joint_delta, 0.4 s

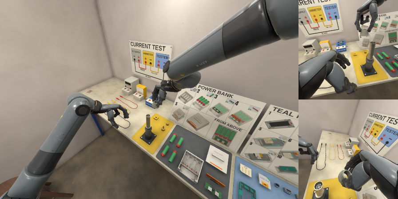R joints 151 35 -147 106 -163 -13 -15, 560 -11 232, -11 29 -95, 93 38 1, 26, tips 17 21 123, 25 63 125, 6 63 124, -13 41 60. L joints 9 41 0 130 69 -85 25, 484 175 149, -20 -42 -89, -91 41 2, 60, tips 17 -8 124, 27 -85 125, 6 -85 125, -13 -40 66. Torso joints 589. Base. Head 3 38. Camera 137 4 574, 79 4 -62, 5 -100 0

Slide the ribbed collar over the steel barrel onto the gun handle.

R593473505595553538508485t501505499i500497499m500498499r500500500 L501500498499498501500499t500500500i500500500m500500500r500500501 B500500500
